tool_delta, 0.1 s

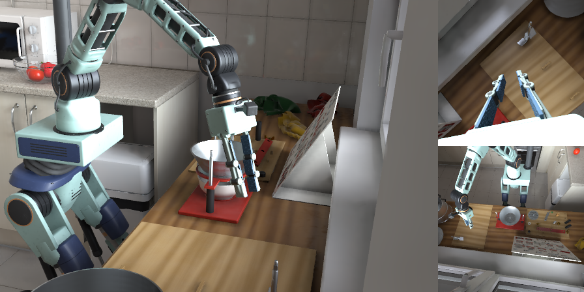R 77 465 1026, 26 94 -24, -67 0 -74, 32. Base. Camera 663, 1 34 94, 100 -3 0

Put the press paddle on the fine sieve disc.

R538537529496508509500 B500500500
